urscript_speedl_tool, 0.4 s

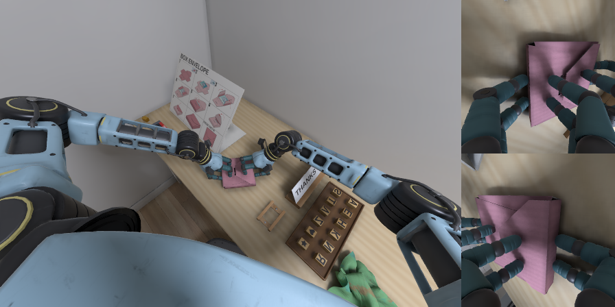R 72 576 307, -51 86 -5, 85 52 10, 37, tips 19 -26 111, 19 27 111, -19 26 111, -19 -27 111. L -25 561 296, 47 88 5, 88 -47 9, 25, tips 18 21 131, 19 -21 131, -19 -21 131, -19 20 131. Base. Camera 585, 0 82 57, 100 0 0

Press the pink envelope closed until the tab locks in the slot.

speedl(in_tool([0.000, -0.002, -0.001, 0.02, 0.00, 0.00]), a=5) # right
rq_move(170) # right
set_thumb([0.000, 0.000, 0.000]) # right
set_index([0.000, 0.000, 0.000]) # right
set_middle([0.000, 0.000, 0.000]) # right
set_ring([0.000, 0.001, -0.004]) # right
speedl(in_tool([-0.001, 0.007, 0.003, -0.03, -0.01, 0.00]), a=5) # left
rq_move(199) # left
set_thumb([0.000, 0.000, 0.000]) # left
set_index([0.000, 0.000, 0.000]) # left
set_middle([0.000, 0.000, -0.002]) # left
set_ring([0.000, 0.000, 0.000]) # left
set_base([0.000, 0.000, 0.000])
